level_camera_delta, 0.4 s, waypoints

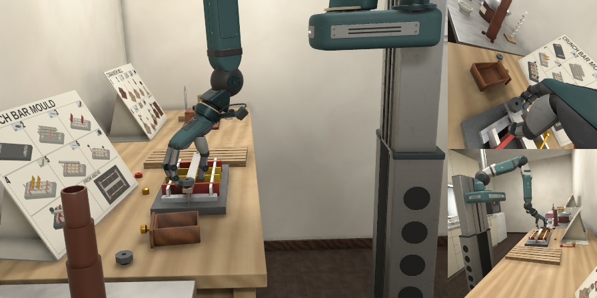R -95 331 1001, 0 100 0, -90 0 -43, 42, tips 15 19 124, 24 79 126, 6 73 125. Base. Camera 412, -1 26 97, 100 5 0

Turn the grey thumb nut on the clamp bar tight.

R504500515500502500497t500501500i499492499m500501500 B500500500
